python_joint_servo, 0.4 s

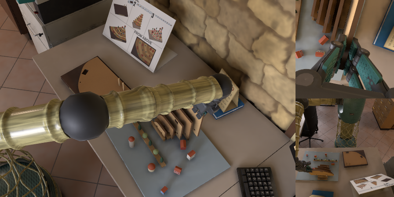R joints 114 32 27 59 -25 -64 -93, 943 -418 213, 1 25 -97, 100 -1 1, 8. Torso joints 650. Base. Camera 427 -887 1217, 30 51 -81, 86 -52 0
arm.servo_j([1.989, 0.550, 0.467, 1.024, -0.445, -1.115, -1.630])
arm.gripper.move(0.008)
torso.move(0.650)
base.move(0.000, 0.000, 0.000)

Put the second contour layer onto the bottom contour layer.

arm.servo_j([1.991, 0.550, 0.468, 1.022, -0.443, -1.119, -1.631])
arm.gripper.move(0.000)
